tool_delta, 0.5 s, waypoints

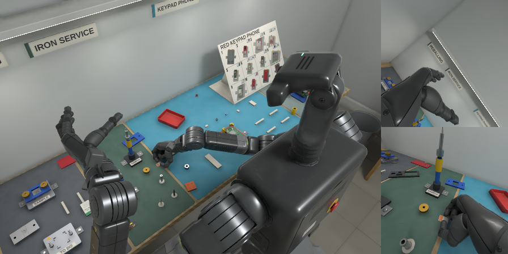R -122 945 718, -32 90 -30, -70 -1 71, 3, tips 17 33 106, 18 59 108, 6 43 74, -10 40 66, -21 39 59. L -220 444 476, 12 -7 99, 99 0 -12, 96, tips 15 12 123, 21 -106 124, 4 -106 125, -13 -107 122, -28 -104 102. Base. Camera 1743, 1 71 70, 100 -1 0

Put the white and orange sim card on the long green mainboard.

R499499501500500500497t500501499i500497499m500500496r500501495l500501496 L500500500 B500500500
